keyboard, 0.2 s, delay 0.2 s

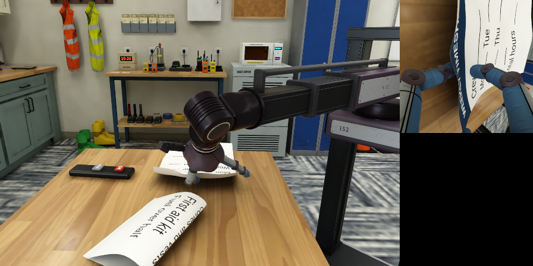R 5 323 670, -4 76 65, 56 -52 64, 81, tips 0 -21 147, 12 7 147, -96 55 128. Camera 1260, 0 31 95, 100 -1 0

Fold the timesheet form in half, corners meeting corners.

> x14 thumb 0 5 -1
